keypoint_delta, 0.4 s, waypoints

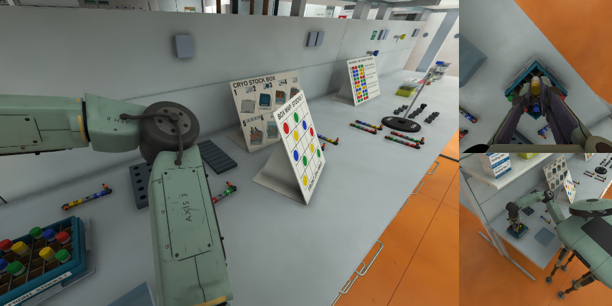R -424 314 137, 0 100 1, -99 0 16, 16. Base. Camera 453, 0 57 82, 100 0 0

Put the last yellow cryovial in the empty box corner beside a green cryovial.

R498524492495500498504500496 B500500500
